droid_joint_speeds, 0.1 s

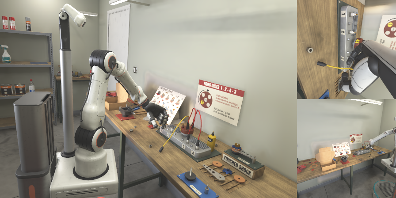R joints -51 7 120 135 -60 -132, 500 237 152, 28 -71 -65, 78 56 -27, 16, tips 24 40 155, 24 94 156, 9 61 105, -14 57 93, -30 56 85. Torso joints 519. Base. Camera 85 -852 681, 26 93 -27, 97 -25 8

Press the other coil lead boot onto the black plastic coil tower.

[-0.07, 0.16, 0.29, -0.38, 0.19, 0.51, 0.88, 0.000, 0.000, 0.000, 0.000, 0.000, 0.000, 0.000, 0.000, 0.000, 0.000, 0.000, 0.000, 0.000, 0.000, 0.000, 0.001, 0.000, 0.000, 0.00]
